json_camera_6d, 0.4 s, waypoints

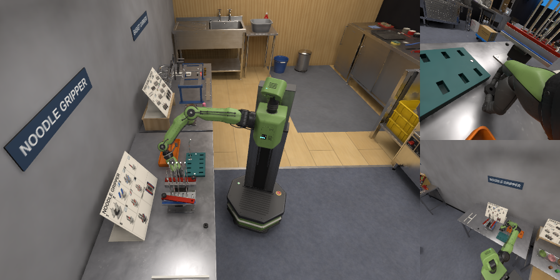R -202 230 1569, 21 74 64, 47 50 -73, 12, tips 17 27 106, 18 65 108, 6 44 71, -10 40 62. Base. Camera 1973, -2 -76 -65
{"arm": {"position": [-0.202, 0.230, 1.569], "rotation": [0.859, -0.456, 0.235, 0.466, 0.502, -0.729], "gripper": 0.012, "thumb": [0.017, 0.027, 0.106], "index": [0.018, 0.065, 0.108], "middle": [0.006, 0.044, 0.071], "ring": [-0.010, 0.040, 0.062]}, "base": [0.000, 0.000, 0.000]}

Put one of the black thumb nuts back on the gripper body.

{"arm": {"position": [-0.202, 0.223, 1.562], "rotation": [0.827, -0.489, 0.277, 0.520, 0.481, -0.706], "gripper": 0.009, "thumb": [0.018, 0.028, 0.106], "index": [0.019, 0.061, 0.106], "middle": [0.006, 0.044, 0.066], "ring": [-0.010, 0.041, 0.059]}, "base": [0.000, 0.000, 0.001]}
